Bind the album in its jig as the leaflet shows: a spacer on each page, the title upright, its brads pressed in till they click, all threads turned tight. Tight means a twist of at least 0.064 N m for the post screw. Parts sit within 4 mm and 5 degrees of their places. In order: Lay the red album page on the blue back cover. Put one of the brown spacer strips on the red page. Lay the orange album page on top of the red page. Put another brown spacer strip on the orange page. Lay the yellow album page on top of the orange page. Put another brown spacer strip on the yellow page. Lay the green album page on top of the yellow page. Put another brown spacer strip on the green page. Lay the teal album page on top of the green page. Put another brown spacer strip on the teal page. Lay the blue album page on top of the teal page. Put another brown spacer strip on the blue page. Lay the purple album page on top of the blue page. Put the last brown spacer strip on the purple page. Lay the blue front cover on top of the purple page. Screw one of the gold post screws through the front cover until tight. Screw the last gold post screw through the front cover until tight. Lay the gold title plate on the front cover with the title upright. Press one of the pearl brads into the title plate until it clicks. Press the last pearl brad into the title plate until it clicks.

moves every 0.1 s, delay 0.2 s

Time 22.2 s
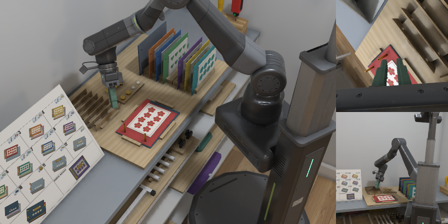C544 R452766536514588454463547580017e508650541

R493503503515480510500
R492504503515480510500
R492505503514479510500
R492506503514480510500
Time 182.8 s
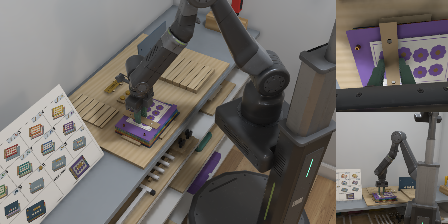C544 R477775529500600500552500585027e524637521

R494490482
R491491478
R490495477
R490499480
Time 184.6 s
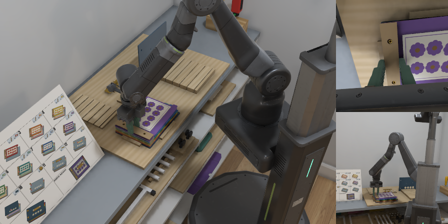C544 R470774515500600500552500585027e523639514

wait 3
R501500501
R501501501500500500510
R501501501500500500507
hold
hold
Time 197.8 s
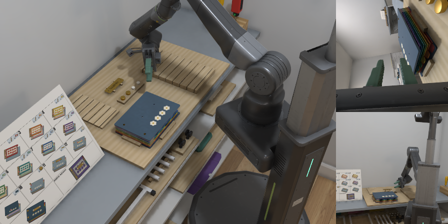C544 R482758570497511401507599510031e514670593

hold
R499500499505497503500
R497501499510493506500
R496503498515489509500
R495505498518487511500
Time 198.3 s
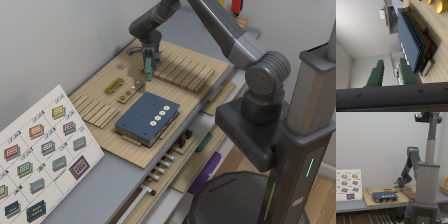C544 R482758571500515401504599515031e513668590

R493504499520487512500
R493504500520487511500
R493504500520487511500
R492504501520487512500
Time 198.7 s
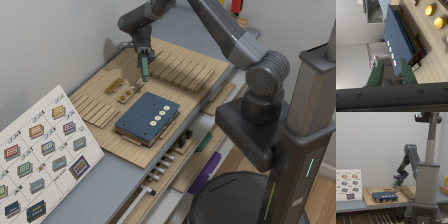C544 R479760570513542410483590539031e512661581

R492504501520486512500
R492504501520486512500
R490506501521487512500
R490508502521487511500
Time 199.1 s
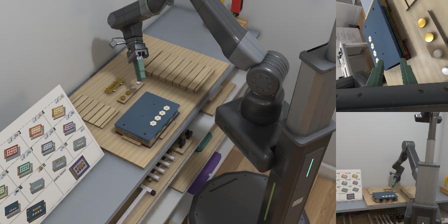C544 R475763571520569430459571558031e513653569

R489510502520487511500
R488511502520487512500
R487511502520487512500
R488511502520487512500
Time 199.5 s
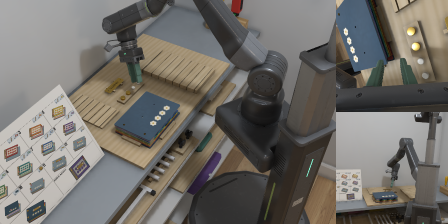C544 R469767572517589458437543564031e514648559

R488512502520487511500
R488511502519488511500
R490511501514491508500
R495510501509494505500
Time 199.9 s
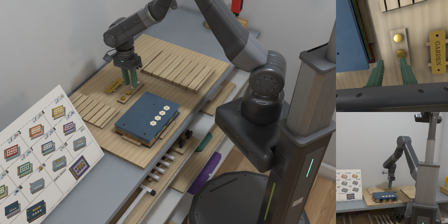C544 R464772573507599488419512558031e515645549

R498506501
hold
R501500500500500501500
hold
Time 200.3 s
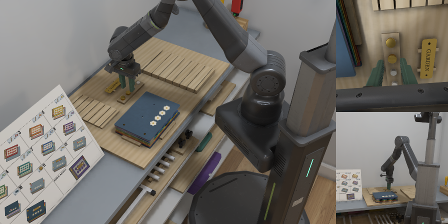C544 R461775573501600500415501552031e514645547

hold
R502505500
R502511500
R501513499
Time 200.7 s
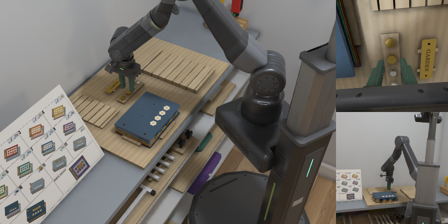C544 R461776573500600500415500552031e513646547

R501511499
R502506500
hold
R501499500
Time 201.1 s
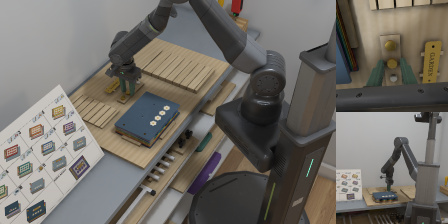C544 R461781573500600500415501552031e510649547

R501499499500500500495
hold
hold
R501499500500500500495
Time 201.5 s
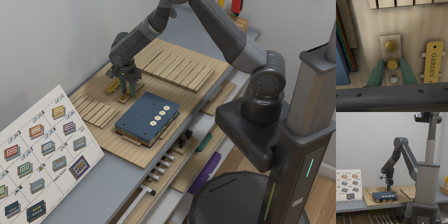C544 R461781573500600499415501552026e510649547

hold
R501499500500500500495
hold
R501499500500500501495
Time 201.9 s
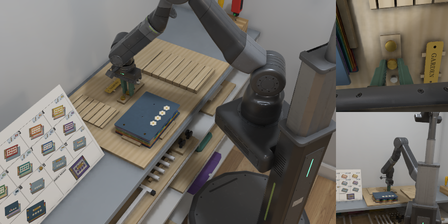C544 R461781573500600499415501552019e510649547

hold
R501499500501500500495
hold
hold
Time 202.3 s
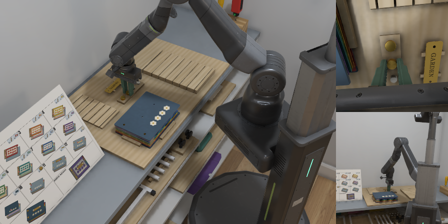C544 R461781573500600500415500552019e511648548

hold
R502492498500497500500
R503483495500492500500
R505474487500479500500
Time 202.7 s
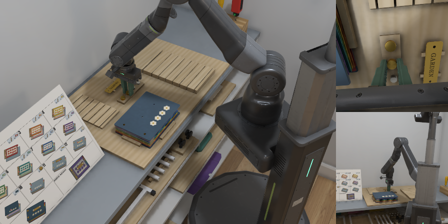C544 R461780573500600500414500551019e511648547

R508469479500465500500
R511472468500455500500
R514480459499450500500
R515489452499448500500
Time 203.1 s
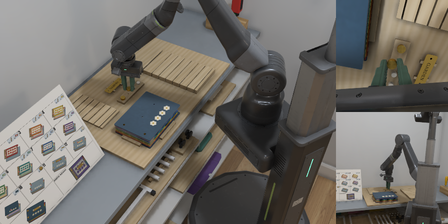C544 R464769564500600501400500506019e520639541

R517494448500448500500
R518496446500448500500
R517497445499448500500
R517497446499448500500
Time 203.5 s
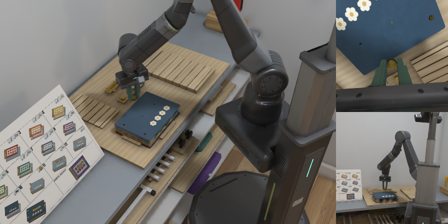C544 R471765542500600501425500434019e527634529

R517497447499449500500
R517499451499455500500
R514501457500463500500
R510502469500476500500
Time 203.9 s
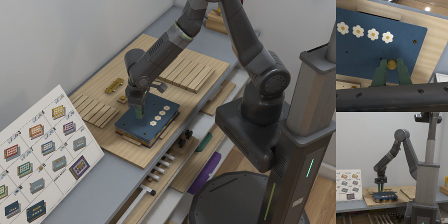C544 R478765519500600500490500400019e533631518

R506503481499487499500
R504502492
R501501498
hold
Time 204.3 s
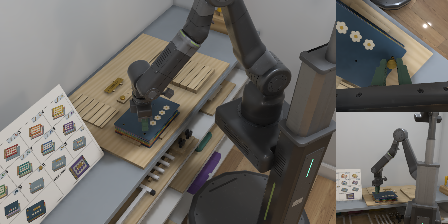C544 R481766510500600500515500401019e535632513

hold
R501499500
hold
R500503501
R498508501
R498511501
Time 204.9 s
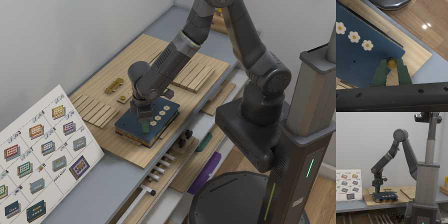C544 R481766509500600500514500401019e534632513

R499511501
R500508501
R501505501500500501500
R501503501
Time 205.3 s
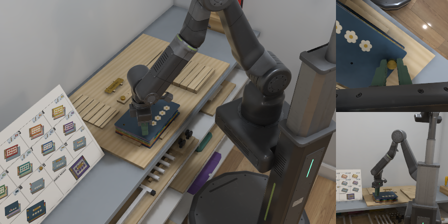C544 R480770510501600500514500401019e531634512

hold
hold
hold
hold
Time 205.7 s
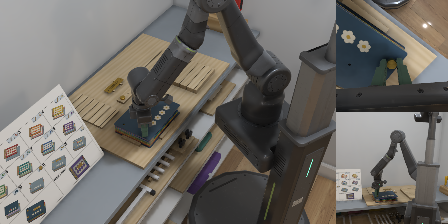C544 R480772510500600500514500401019e530635511

hold
R501500501
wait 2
R500500502500525500500
R500500502500550500500
R500500501500559500500
R501500501500560500500
R501500501500560500500
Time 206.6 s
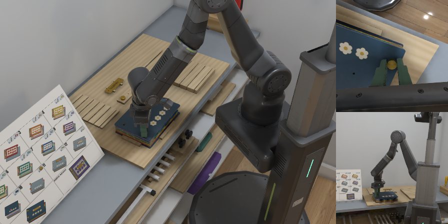C544 R480772510500600500468500405019e530635511

R500500501500559500500
R500500501500559500500
R500500501500560500500
R500500501500560500500
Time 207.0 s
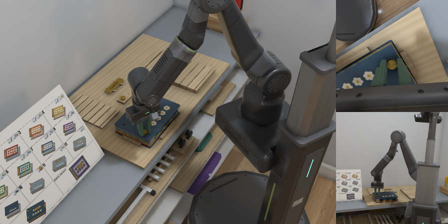C544 R480772510500600500406500466019e530635511

R500500501500560500500
R500500501500560500500
R500500501500560500500
R500500501500559500500
